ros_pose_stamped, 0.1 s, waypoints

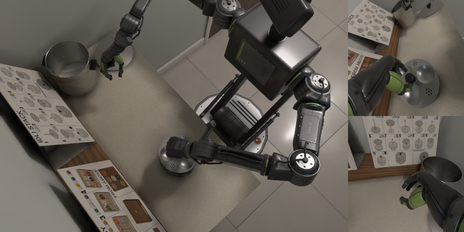R 507 -366 189, 24 49 -84, 88 -47 -3, 25, tips 15 27 124, 23 66 125, 6 67 125, -10 40 66, -21 39 59. L 510 43 166, -3 2 -100, -43 90 3, 24, tips 15 -20 124, 15 -74 125, 6 -44 74, -10 -41 65, -21 -39 59. Base. Camera 761 267 1349, -26 -27 -93, -76 65 2
right_pose: {position: {x: 0.5070, y: -0.3660, z: 0.1892}, orientation: {x: -0.825, y: -0.490, z: -0.235, w: 0.155}}
right_gripper: {position: 0.0248}
right_thumb: {thumb_x: 0.0147, thumb_y: 0.0268, thumb_z: 0.1241}
right_index: {index_x: 0.0234, index_y: 0.0663, index_z: 0.1254}
right_middle: {middle_x: 0.0059, middle_y: 0.0669, middle_z: 0.1247}
right_ring: {ring_x: -0.0096, ring_y: 0.0398, ring_z: 0.0656}
right_little: {little_x: -0.0213, little_y: 0.0391, little_z: 0.0593}
left_pose: {position: {x: 0.5101, y: 0.0431, z: 0.1660}, orientation: {x: 0.219, y: -0.976, z: -0.015, w: 0.010}}
left_gripper: {position: 0.0236}
left_thumb: {thumb_x: 0.0152, thumb_y: -0.0201, thumb_z: 0.1239}
left_index: {index_x: 0.0151, index_y: -0.0737, index_z: 0.1253}
left_middle: {middle_x: 0.0064, middle_y: -0.0438, middle_z: 0.0741}
left_ring: {ring_x: -0.0098, ring_y: -0.0407, ring_z: 0.0646}
left_little: {little_x: -0.0215, little_y: -0.0390, little_z: 0.0594}
base: {forward: 0.0000, left: 0.0000, turn_left: 0.000}

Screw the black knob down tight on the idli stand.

right_pose: {position: {x: 0.5071, y: -0.3652, z: 0.1902}, orientation: {x: -0.825, y: -0.491, z: -0.235, w: 0.155}}
right_index: {index_x: 0.0234, index_y: 0.0661, index_z: 0.1255}
right_ring: {ring_x: -0.0097, ring_y: 0.0400, ring_z: 0.0649}
right_little: {little_x: -0.0212, little_y: 0.0391, little_z: 0.0588}
left_pose: {position: {x: 0.5100, y: 0.0420, z: 0.1668}, orientation: {x: 0.366, y: -0.931, z: -0.013, w: 0.014}}
left_gripper: {position: 0.0238}
left_thumb: {thumb_x: 0.0152, thumb_y: -0.0203, thumb_z: 0.1239}
left_index: {index_x: 0.0149, index_y: -0.0736, index_z: 0.1251}
left_middle: {middle_x: 0.0064, middle_y: -0.0439, middle_z: 0.0736}
left_ring: {ring_x: -0.0098, ring_y: -0.0407, ring_z: 0.0654}
left_little: {little_x: -0.0210, little_y: -0.0390, little_z: 0.0592}
base: {forward: 0.0000, left: -0.0001, turn_left: 0.000}
